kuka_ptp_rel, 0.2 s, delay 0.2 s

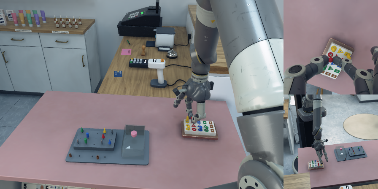R joints 0 43 -18 102 8 45 -45, 594 -136 109, 0 0 -100, 100 6 0, 7, tips 0 -16 176, 30 99 175, 0 14 178, -30 102 174. Torso joints 828. Base. Camera -74 253 697, 81 -21 -55, -24 -97 1

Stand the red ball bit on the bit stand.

PTP_REL {A1 0.67, A2 1.20, A3 0.53, A4 -0.19, A5 0.71, A6 -1.25, A7 -0.20}
GRIP(0.0)
